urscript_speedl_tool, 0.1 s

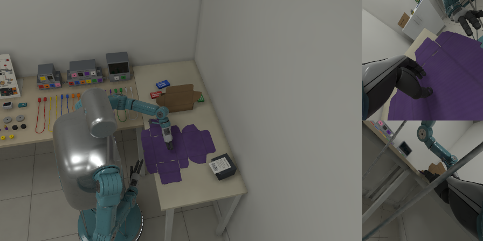R -171 1674 892, 14 76 63, 17 -65 74, 29, tips 56 104 74, 27 143 97, 5 153 102. L 14 1549 1053, 14 99 1, -31 4 95, 37, tips 15 -21 124, 21 -73 125, 4 -73 125. Base. Camera 2387, 5 78 63, 100 -6 0

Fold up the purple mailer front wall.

speedl(in_tool([-0.006, -0.004, 0.011, 0.00, 0.00, 0.00]), a=5) # right
rq_move(177) # right
set_thumb([0.000, 0.000, 0.000]) # right
set_index([0.000, 0.000, 0.000]) # right
set_middle([0.000, 0.000, 0.000]) # right
speedl(in_tool([0.003, -0.002, -0.003, 0.00, 0.00, 0.00]), a=5) # left
rq_move(158) # left
set_thumb([0.000, 0.000, 0.000]) # left
set_index([0.000, 0.000, 0.000]) # left
set_middle([0.000, 0.000, 0.000]) # left
set_base([0.000, 0.000, 0.00])
